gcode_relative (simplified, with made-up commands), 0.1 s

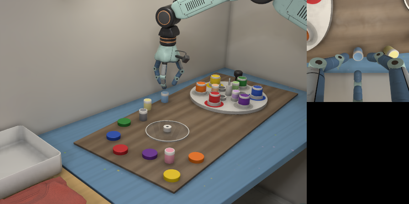R 614 105 89, 1 1 -100, 59 81 1, 43, tips 0 -29 146, 25 15 147, -26 15 146. Base. Camera -218 1215 628, 57 -71 -41, -77 -63 1

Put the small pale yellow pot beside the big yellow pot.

G91 G1 X0.0 Y0.0 Z0.0 A0.0 B0.0 C0.0 S42.6
M100 (base) 0.6 3.9 0.0
